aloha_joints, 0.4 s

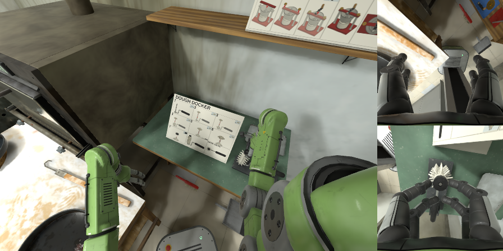R joints 35 -22 70 64 120 148 116, 394 -419 148, 0 0 -100, 85 -53 0, 32, tips 19 -24 147, 18 24 147, -18 10 142, -18 -10 142. L joints 1 -45 82 70 128 137 -142, 394 201 129, 0 0 -100, 0 -100 0, 126, tips 18 74 147, 18 -74 147, -18 -74 147, -18 74 147. Torso joints 830. Base. Camera 107 -19 812, 62 -15 -77, -24 -97 0
[0.012, -0.789, 1.436, 1.225, 2.241, 2.387, -2.483, 1.00, 0.018, 0.074, 0.147, 0.018, -0.074, 0.147, -0.018, -0.074, 0.147, -0.018, 0.074, 0.147, 0.619, -0.378, 1.224, 1.122, 2.100, 2.580, 2.033, 0.25, 0.019, -0.024, 0.147, 0.018, 0.024, 0.147, -0.018, 0.010, 0.142, -0.018, -0.010, 0.142, 0.830, 0.000, 0.000, 0.000]

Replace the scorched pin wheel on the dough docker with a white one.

[0.012, -0.789, 1.435, 1.226, 2.241, 2.387, -2.483, 1.00, 0.018, 0.074, 0.147, 0.018, -0.074, 0.147, -0.018, -0.074, 0.147, -0.018, 0.074, 0.147, 0.601, -0.376, 1.339, 0.946, 2.196, 2.457, 1.224, 0.29, 0.019, -0.026, 0.147, 0.018, 0.026, 0.147, -0.018, 0.024, 0.146, -0.018, -0.024, 0.146, 0.830, 0.000, 0.000, 0.000]
